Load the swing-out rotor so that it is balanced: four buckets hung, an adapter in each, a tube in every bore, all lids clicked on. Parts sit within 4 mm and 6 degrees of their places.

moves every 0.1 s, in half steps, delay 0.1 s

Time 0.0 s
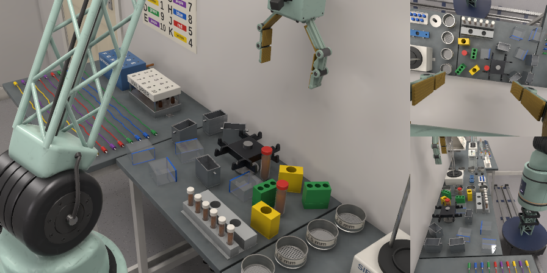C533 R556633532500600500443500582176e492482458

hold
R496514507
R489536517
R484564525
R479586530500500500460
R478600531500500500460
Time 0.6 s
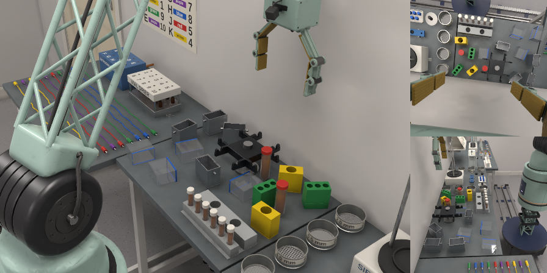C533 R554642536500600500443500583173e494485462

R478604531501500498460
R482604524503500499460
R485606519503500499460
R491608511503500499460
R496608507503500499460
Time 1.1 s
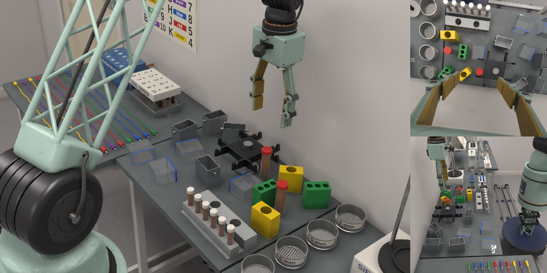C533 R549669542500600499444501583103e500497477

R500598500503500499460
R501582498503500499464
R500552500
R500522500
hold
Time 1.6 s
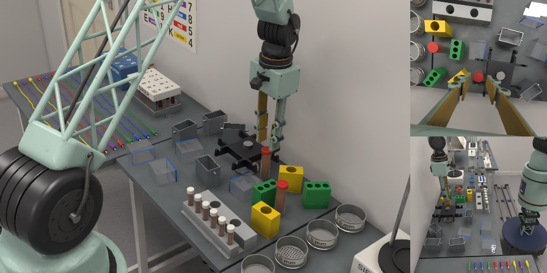C533 R549690543500600500444500583045e508509488

hold
R500502500
R499510497
R499520497
R499528497
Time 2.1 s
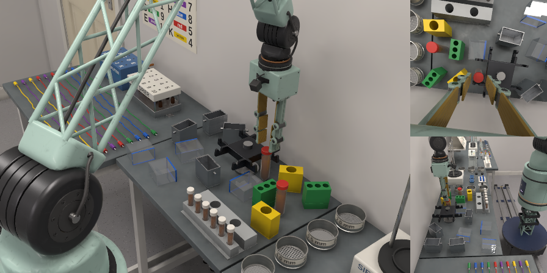C533 R549691542500600500444500583045e508509488

R500528500
R500518500
hold
hold
R500500500500500500479
hold
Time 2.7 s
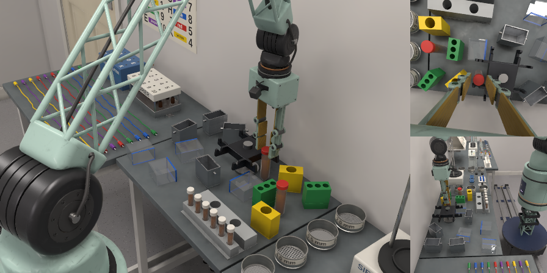C533 R549696542500600500444500583045e510512491

hold
hold
hold
hold
R500494500
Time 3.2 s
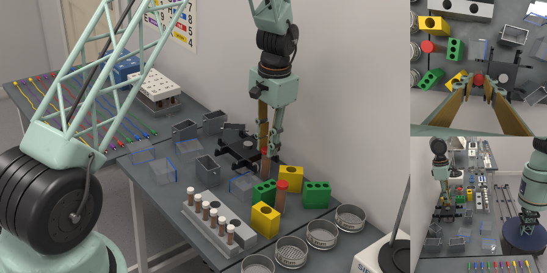C533 R549696542500600500444500583031e510512491

R500468500500500500490
R500438500
R498410499
R497400498
R485402485
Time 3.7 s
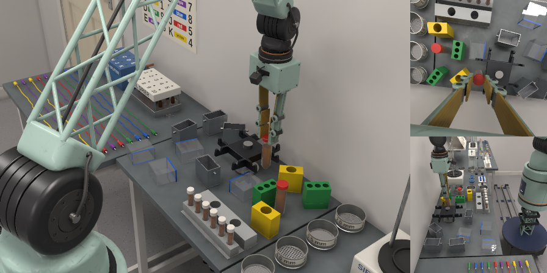C533 R549682542501600501444500583031e506506485

R471414470
R450444450
R436472435
R427496425
R425504424
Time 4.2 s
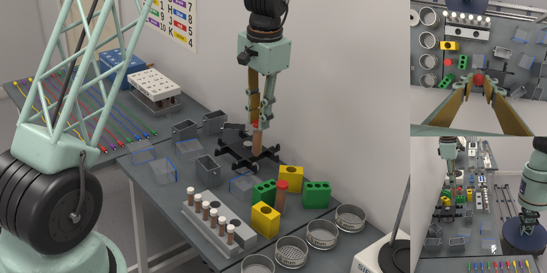C533 R538667531501600501444500583031e495490472

R424506426
R424508426
R427510425
R429518426
R439538437
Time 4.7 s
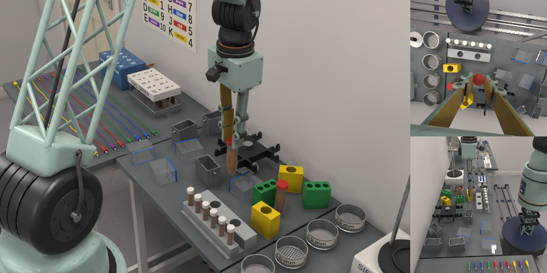C533 R519669511501600501444500583031e485482463

R450562450
R471572470
R486564488
R496536495
R498512499
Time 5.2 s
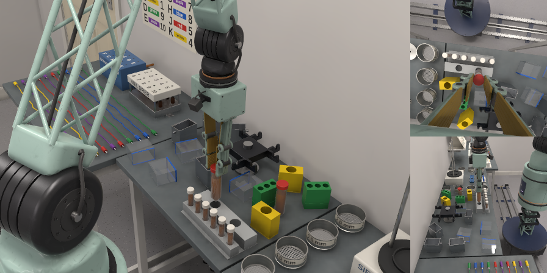C533 R510684502500600500444500583031e488486469

R500498500
hold
hold
hold
R500508500
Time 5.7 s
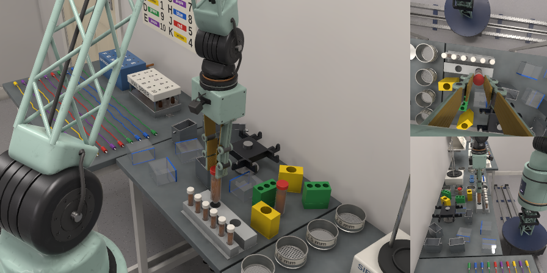C533 R510684502500600500444500583031e489488470

R500518500499500502500
R500532500
R500538500
R500540500
R500534500
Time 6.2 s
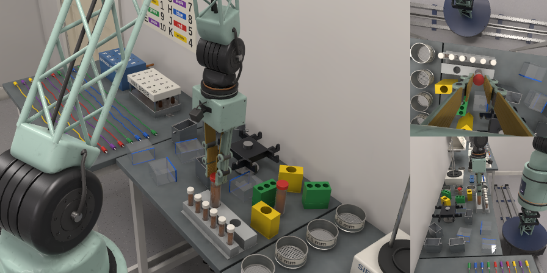C533 R510691502499600499444500583031e493492475

R500520500
R500506500
hold
hold
R500500500499500502511
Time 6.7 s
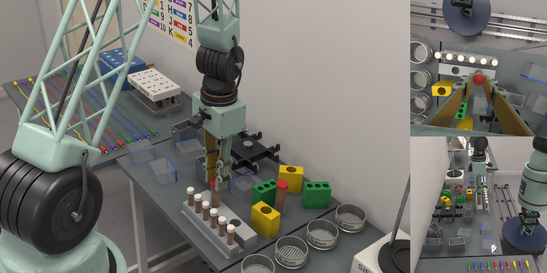C533 R510694502499600500444500583031e495495479

hold
R500500500500500500500
hold
R500494500
R506468506
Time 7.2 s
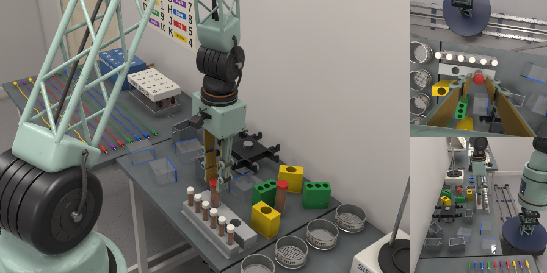C533 R510694502499600499443500582043e495495479

R515446515
R540460538
R565500561500500500470
R577530575
R576540574501500498500
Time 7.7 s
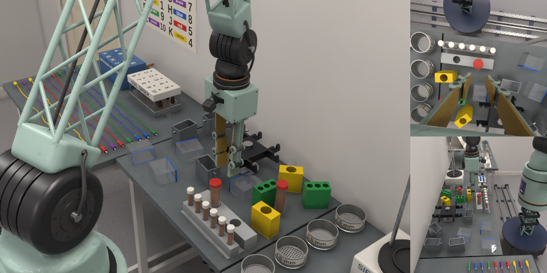C533 R519688511499600499443500582043e494492475

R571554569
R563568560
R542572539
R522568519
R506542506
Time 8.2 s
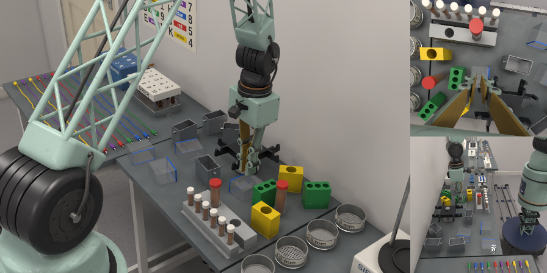C533 R534703525498600498443500582013e507509488

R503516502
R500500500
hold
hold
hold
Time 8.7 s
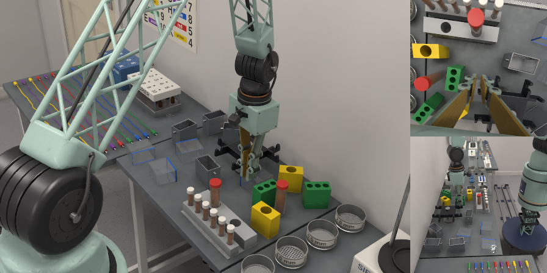C533 R534707526500600500443500582013e509513491

R503492499500488500500
R504482500500476500500
R509482500500464500500
R511492501500458500500
R511510501500464500500
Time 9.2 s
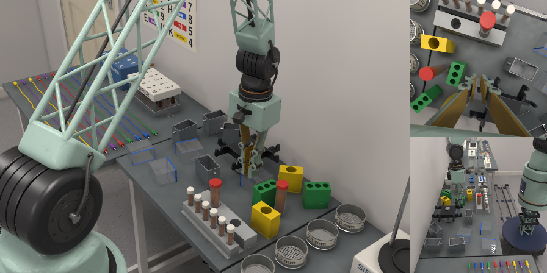C533 R535704526500600500429500570013e509511490

R507520499500476500500
R504518500500488500500
hold
hold
R500508500501500498500
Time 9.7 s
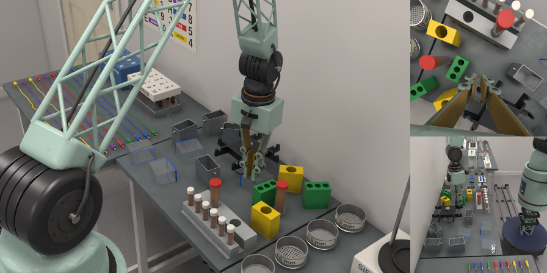C533 R537707526499600500419500558013e511513491

R499516502
R501522503
R500518500
R492510493
R480504487
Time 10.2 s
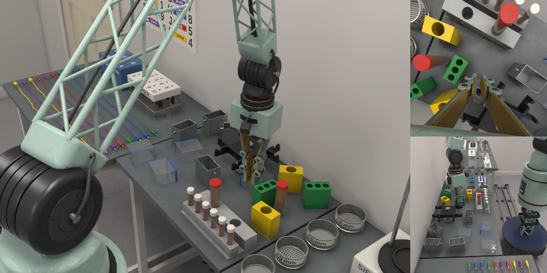C533 R537711526500600500418500558013e512516493

R473504483
R468504480
R468504480
R472502480
R482496488
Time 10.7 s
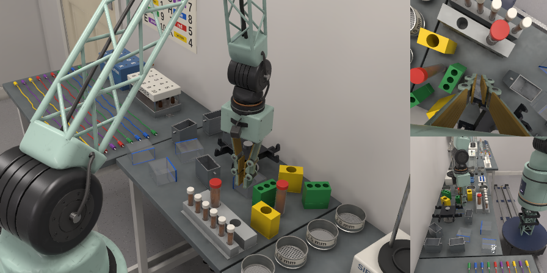C533 R530711522501600501419500558013e509514493

R491488495
R498482499
R502482501
R502488501
hold
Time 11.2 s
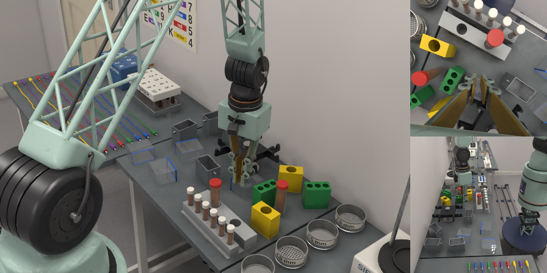C533 R529708521500600501418500558013e507511491

hold
hold
R500468500501500498500
R500436500502496497540
R502414501509482489540
R510426503511466483540
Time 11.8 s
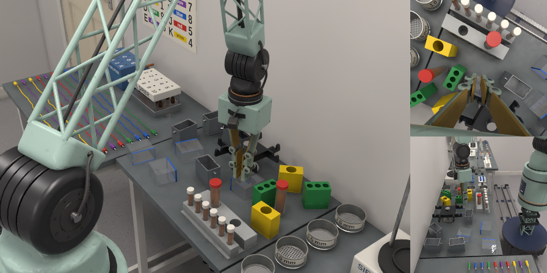C533 R528701520501600501418500557013e504506487

R511454504512452482540
R513486505511448483540
R511508504510452487537
R508510502509460489500
R509508505508466490500
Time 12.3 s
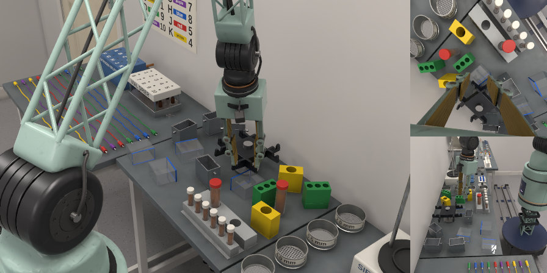C533 R531692521512598515403508522053e499497478

R511510504507464488500
R511514504509454484500
R514516503511450483500
R512516502514458492500
R507512504514470499500
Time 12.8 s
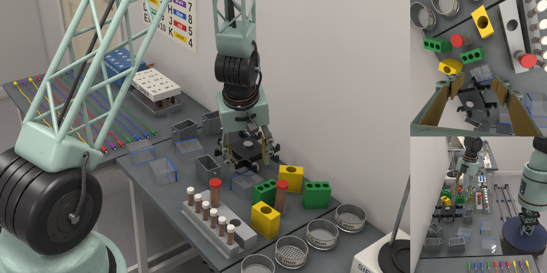C533 R534695523515595527403519486085e504499478

R505508503513476505500
R505508503513480510500
R506508501513482514500
R504508500512484516500
R506508501511482517500
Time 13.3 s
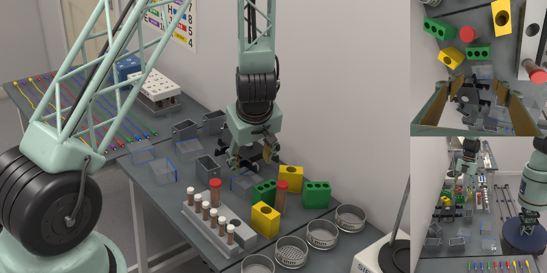C533 R535697524504592540408519467085e516504474

R505508503509480517500
R506510501507478516500
R505512503505476516500
R506516501502474517500
R504530500498476515500
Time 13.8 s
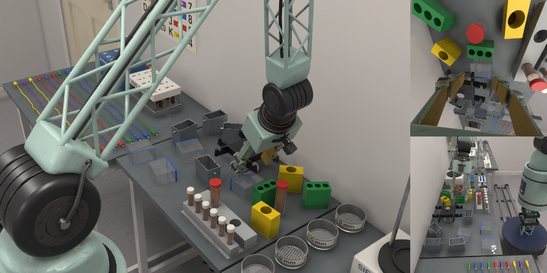C533 R537699524484588545413509451085e529510469

R503544499498480512500
R501540498498488508500
R500522500
hold
R500498500
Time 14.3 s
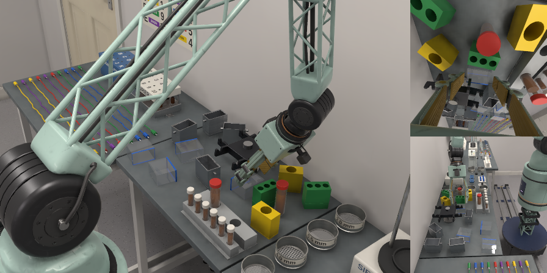C533 R537707524469586540421500439085e539520471

hold
R498504499500502500500
R497516501500506500500
R497528501498506499500
R498540499499504497500
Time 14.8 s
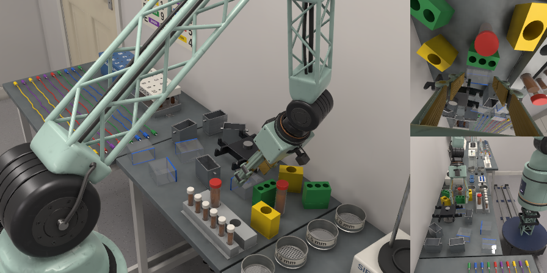C533 R537708524470586540420500440085e539521472

R500544500
R501544498500500500482
R500530500500500500500
R502514501
hold
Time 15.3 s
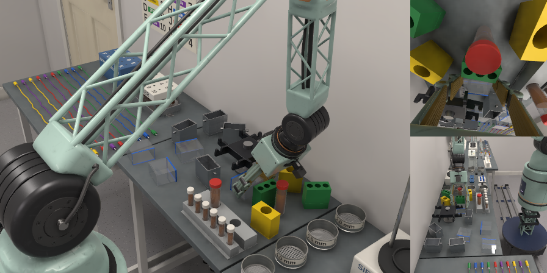C533 R537718524471587540419500442085e544529476

hold
hold
hold
R497498498
R490494494
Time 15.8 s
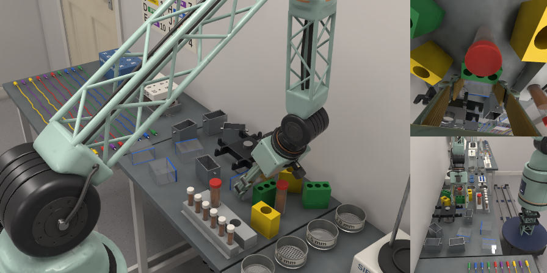C533 R537718524471587540419500442075e543529476

R476492485
R462496474
R459498471
R469498478
R480490487
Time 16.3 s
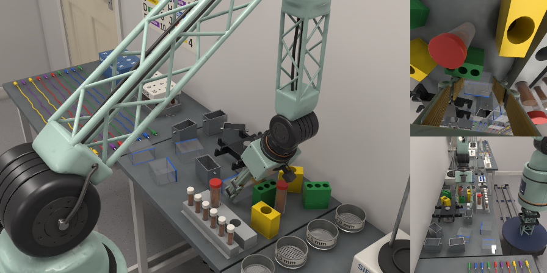C533 R530717519473587541418502442075e542527476

R490478494
R497448498
R498418499
R498396499501500498500
R495388502501500494500
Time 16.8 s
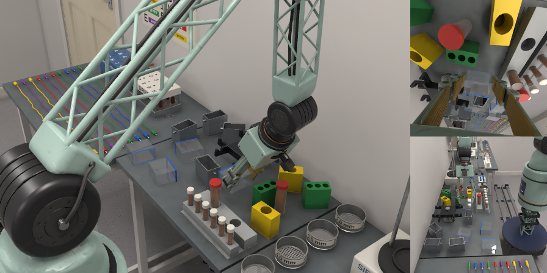C533 R528704517472587541419501442075e536517471

R486404504497498485500
R474432506488498473500
R466456508483500465500
R462476506478498465500
R463492505475496468500
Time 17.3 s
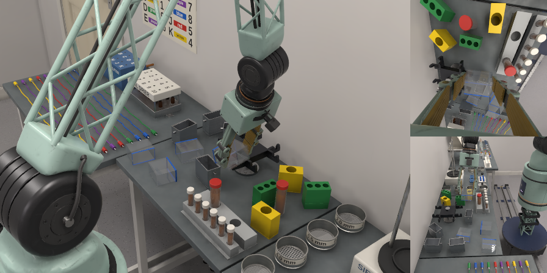C533 R522685519491594534420514441075e510494465

R463506505473496471500
R463508505474496469500
R465506506476496469500
R465508506476496469500
R467506507476496469500
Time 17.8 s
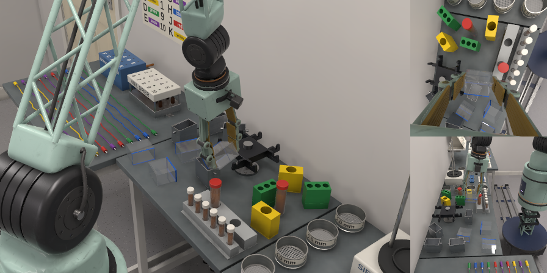C533 R513685520517598514427521435075e485490477

R464508503475496470500
R464506503474496469500
R464506507471498470500
R461506508467500468500
R458506506463502468500
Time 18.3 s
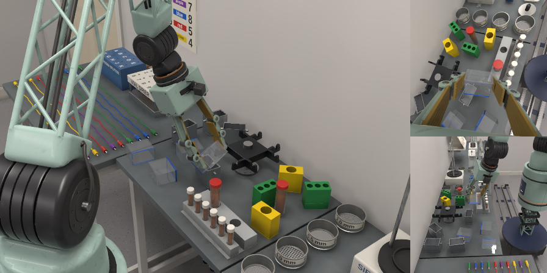C533 R504686521542591493436524427075e464495493

R455508507458508468500
R450508507456516469500
R448514508453526474500
R450520507454532479500
R458534506458534488500
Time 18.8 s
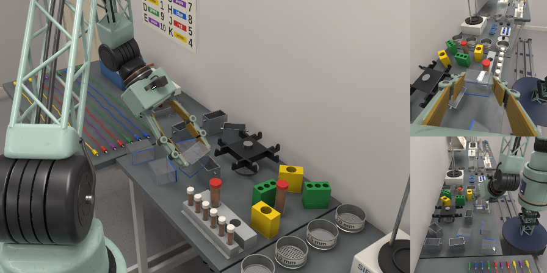C533 R492688523559568456431514429075e442516518

R466558504464530494500
R476578503470524500500
R487586502479516500500
R497582501
R501558498
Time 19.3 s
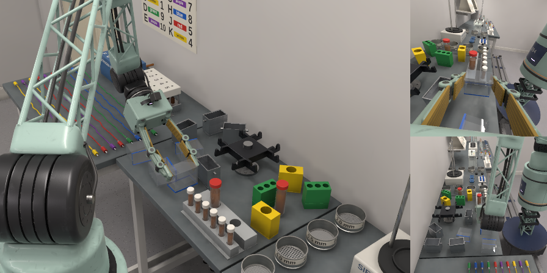C533 R484704524549549428417500444075e441550540

R503528499503498502500
hold
hold
hold
R503508499503502499500
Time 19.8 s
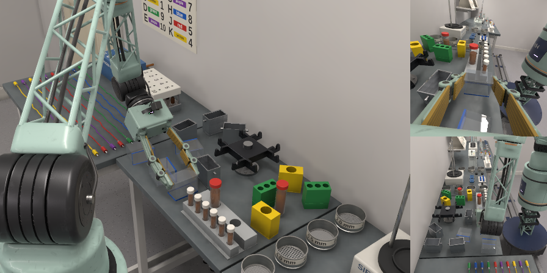C533 R485709523549550429418500443075e442556543

R503516499
R501522498503502499500
R500522500
R500514500502500501500
hold
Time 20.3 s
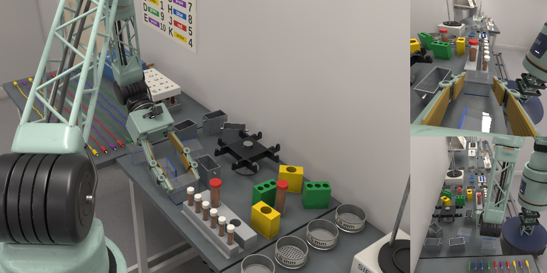C533 R485714523548551429417501444075e443559544

hold
hold
R500500500500500500511
hold
hold
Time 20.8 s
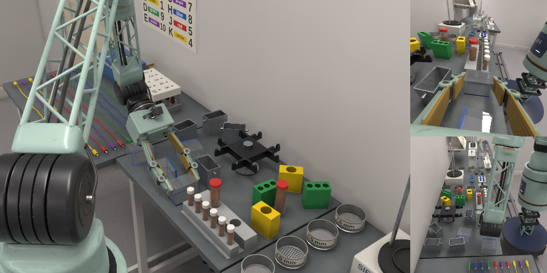C533 R485714523548551429417501444075e443559544

hold
R500496500
R500470500
R502438501502500501500
R506414506509502505500
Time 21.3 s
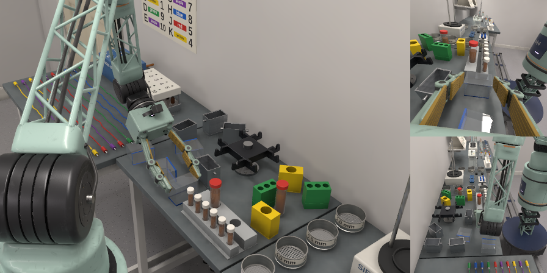C533 R485710523549551429417501444086e443557544

R514410512517502511500
R525432521529504518500
R535462528541506525470
R542490532548506529500
R543500533552506534500
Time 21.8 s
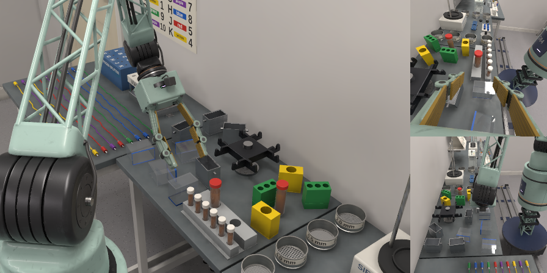C533 R490694528538573443416502446082e451529527

R542506535554504535500
R541506537557504534500
R538506535553504532500
R535506531548506529500
R531512526541504525500
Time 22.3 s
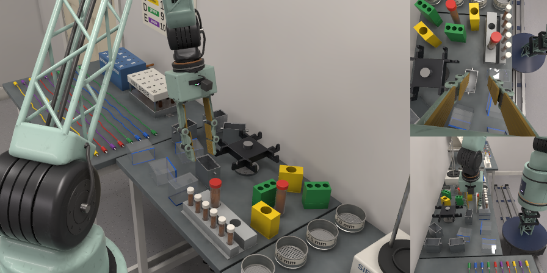C533 R500695537511598481413500450056e472508505

R523528520530502516500
R517538511519502511500
R506530506
hold
R498500499503500499500
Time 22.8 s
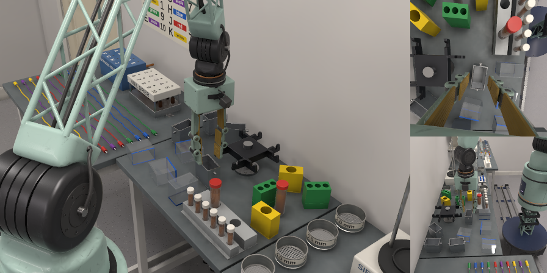C533 R505701541500600499412499452056e486508500

hold
hold
R499506502
R500514500
R500520500
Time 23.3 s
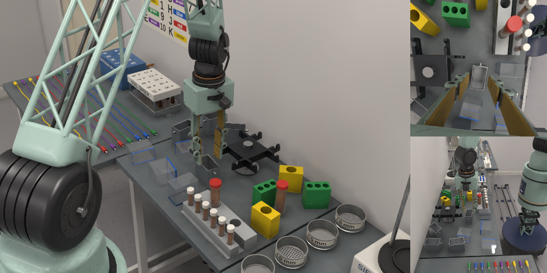C533 R505702541500600500412500452056e486508500

R500520500
R500514500
hold
R498500499
R500500500500500500479
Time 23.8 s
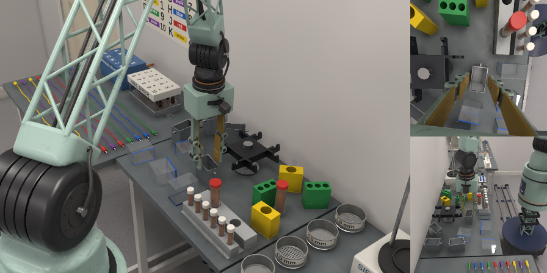C533 R505705541500600500412500452056e487511502

hold
hold
hold
hold
hold
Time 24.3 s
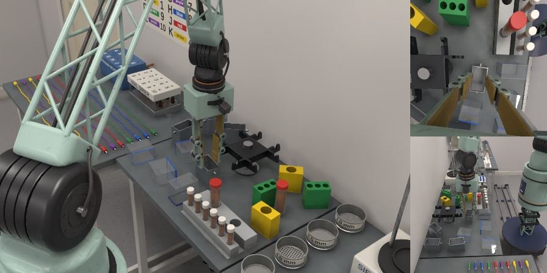C533 R505706541500600500412500452044e487511502

R500496500
R500468500
R500432500
R500402500
R507394504500498500500
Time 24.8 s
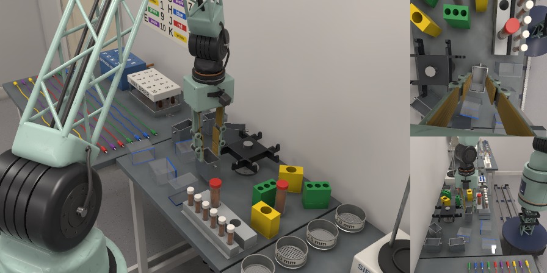C533 R505696541500600500412500452043e485506498

R524394506500496500500
R543406510499492502500
R564442517499488502500
R576484524498484499500
R557528518
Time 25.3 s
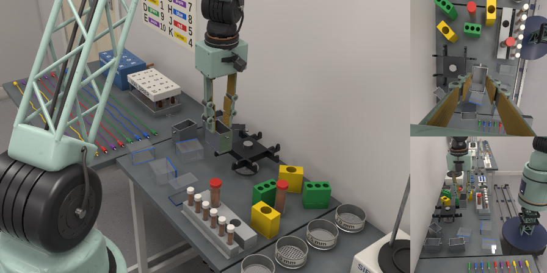C533 R515675543499600500416499446043e483493483

R527552508501496498500
R508542502502498497500
R501518498
hold
hold
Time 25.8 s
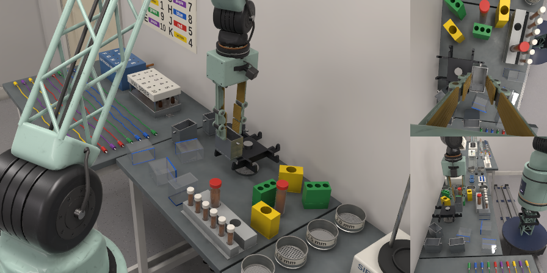C533 R520682545500600500418500443043e489500488

R500510500
R500520500
R502532501
R500540500
R500552500
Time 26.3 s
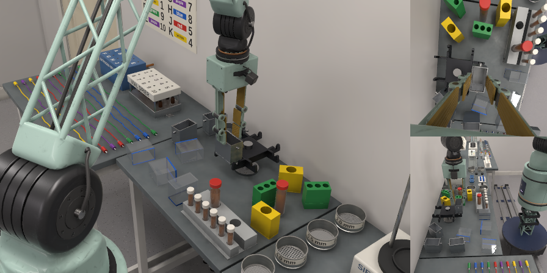C533 R520687545500600500418500443043e490502491

R500560500
R500552500
R500540500503500499500
R498520499
hold
